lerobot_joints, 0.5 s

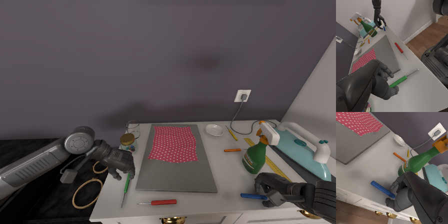R joints 82 95 -88 143 50 -62 61, 342 -330 228, -4 0 -100, 100 -5 -4, 15, tips 15 26 124, 15 68 125, 6 44 74, -10 40 66, -21 39 60. L joints 61 62 -51 121 98 -74 -33, 375 185 255, 0 4 -100, -9 100 4, 16, tips 15 -25 125, 15 -68 125, 6 -44 74, -10 -40 66, -22 -39 60. Torso joints 224. Base. Camera 138 3 706, 85 4 -52, 4 -100 0
{"right_j1.pos": 82.0, "right_j2.pos": 94.9, "right_j3.pos": -88.2, "right_j4.pos": 143.1, "right_j5.pos": 50.2, "right_j6.pos": -62.1, "right_j7.pos": 61.3, "right_grip.pos": 16, "right_thumb_x.pos": 14.9, "right_thumb_y.pos": 25.6, "right_thumb_z.pos": 124.2, "right_index_x.pos": 15.4, "right_index_y.pos": 68.2, "right_index_z.pos": 125.3, "right_middle_x.pos": 6.4, "right_middle_y.pos": 43.8, "right_middle_z.pos": 74.0, "right_ring_x.pos": -9.8, "right_ring_y.pos": 40.1, "right_ring_z.pos": 66.2, "right_little_x.pos": -21.3, "right_little_y.pos": 39.4, "right_little_z.pos": 59.5, "left_j1.pos": 60.9, "left_j2.pos": 62.0, "left_j3.pos": -51.0, "left_j4.pos": 121.1, "left_j5.pos": 98.3, "left_j6.pos": -74.2, "left_j7.pos": -32.7, "left_grip.pos": 16, "left_thumb_x.pos": 15.1, "left_thumb_y.pos": -25.4, "left_thumb_z.pos": 124.5, "left_index_x.pos": 15.4, "left_index_y.pos": -68.1, "left_index_z.pos": 125.0, "left_middle_x.pos": 6.4, "left_middle_y.pos": -43.9, "left_middle_z.pos": 74.5, "left_ring_x.pos": -9.9, "left_ring_y.pos": -40.2, "left_ring_z.pos": 66.2, "left_little_x.pos": -21.7, "left_little_y.pos": -39.4, "left_little_z.pos": 60.0, "t1.pos": 224.2, "forward.pos": 0.0, "left.pos": 0.0, "turn_left.pos": 0.0}

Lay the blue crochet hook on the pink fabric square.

{"right_j1.pos": 82.0, "right_j2.pos": 94.9, "right_j3.pos": -88.2, "right_j4.pos": 143.2, "right_j5.pos": 50.3, "right_j6.pos": -62.2, "right_j7.pos": 61.2, "right_grip.pos": 10, "right_thumb_x.pos": 14.9, "right_thumb_y.pos": 29.6, "right_thumb_z.pos": 124.2, "right_index_x.pos": 15.4, "right_index_y.pos": 64.2, "right_index_z.pos": 125.3, "right_middle_x.pos": 6.4, "right_middle_y.pos": 43.8, "right_middle_z.pos": 74.0, "right_ring_x.pos": -9.8, "right_ring_y.pos": 40.1, "right_ring_z.pos": 65.5, "right_little_x.pos": -21.1, "right_little_y.pos": 39.4, "right_little_z.pos": 59.6, "left_j1.pos": 58.5, "left_j2.pos": 61.8, "left_j3.pos": -52.0, "left_j4.pos": 121.1, "left_j5.pos": 96.3, "left_j6.pos": -72.3, "left_j7.pos": -34.0, "left_grip.pos": 16, "left_thumb_x.pos": 15.2, "left_thumb_y.pos": -25.8, "left_thumb_z.pos": 124.1, "left_index_x.pos": 15.2, "left_index_y.pos": -68.4, "left_index_z.pos": 125.0, "left_middle_x.pos": 6.3, "left_middle_y.pos": -44.1, "left_middle_z.pos": 74.1, "left_ring_x.pos": -9.9, "left_ring_y.pos": -40.2, "left_ring_z.pos": 66.6, "left_little_x.pos": -21.5, "left_little_y.pos": -39.4, "left_little_z.pos": 60.2, "t1.pos": 224.3, "forward.pos": 0.0, "left.pos": 0.0, "turn_left.pos": 0.0}
